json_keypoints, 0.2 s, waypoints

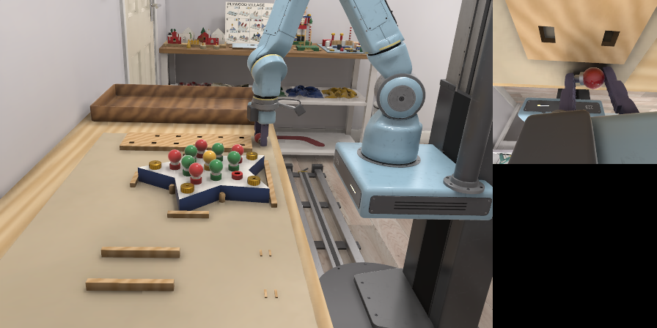R 406 23 790, 0 0 -100, 28 -96 0, 37. Base. Camera 493 1129 1181, -4 -92 -38, -100 3 3
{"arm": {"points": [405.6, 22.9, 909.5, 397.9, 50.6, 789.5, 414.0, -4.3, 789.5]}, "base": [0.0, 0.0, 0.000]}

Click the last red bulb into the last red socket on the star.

{"arm": {"points": [405.6, 24.6, 920.5, 403.3, 34.3, 800.5, 409.0, 15.1, 800.5]}}
